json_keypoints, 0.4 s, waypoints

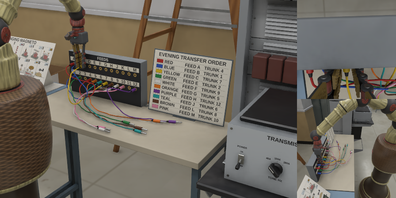R 693 342 184, 1 0 -100, 17 -99 0, 20. Base. Camera -638 -1325 803, 70 62 -36, 66 -75 -1
{"arm": {"points": [691.4, 342.6, 303.9, 689.7, 362.3, 183.8, 696.6, 322.5, 184.0]}, "base": [0.0, 0.0, 0.000]}

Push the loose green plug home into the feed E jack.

{"arm": {"points": [688.7, 341.7, 311.8, 686.9, 362.4, 191.7, 694.2, 320.6, 191.9]}, "base": [-0.1, 0.0, 0.000]}
